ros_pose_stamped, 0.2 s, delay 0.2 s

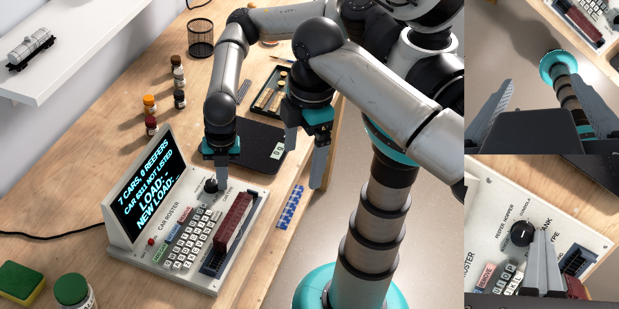R 361 -146 43, -1 1 -100, -94 34 1, 0. L 322 130 365, 0 0 -100, 0 -100 0, 80. Camera 656 678 1011, -26 -66 -71, -93 36 0
right_pose: {position: {x: 0.3607, y: -0.1460, z: 0.0425}, orientation: {x: 0.573, y: -0.820, z: -0.006, w: 0.002}}
right_gripper: {position: 0.0000}
left_pose: {position: {x: 0.3215, y: 0.1300, z: 0.3651}, orientation: {x: 1.000, y: 0.000, z: 0.000, w: 0.001}}
left_gripper: {position: 0.0800}

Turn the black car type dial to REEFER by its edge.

right_pose: {position: {x: 0.3607, y: -0.1561, z: 0.0426}, orientation: {x: 0.687, y: -0.726, z: 0.000, w: -0.002}}
left_pose: {position: {x: 0.3223, y: 0.1298, z: 0.3649}, orientation: {x: 1.000, y: 0.000, z: 0.000, w: 0.000}}
